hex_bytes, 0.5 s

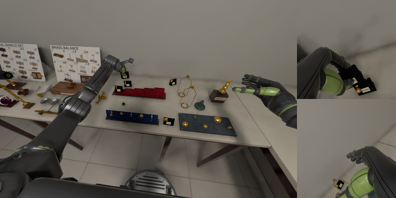R 367 242 310, -62 20 76, 77 0 64, 96, tips 15 -12 123, 21 106 124, 4 106 125, -13 107 122, -28 104 102. L -182 427 658, 10 97 21, 19 19 -96, 7, tips 15 -35 124, 24 -57 125, 6 -58 125, -10 -42 56, -22 -42 51. Base. Camera 552, 0 73 68, 100 0 0

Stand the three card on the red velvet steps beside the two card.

8037F97FE8008008000008008008008008008008008008008008008008008008008A6B407EB701882B42FFF800800800800800800800800800800800800800800800800800800
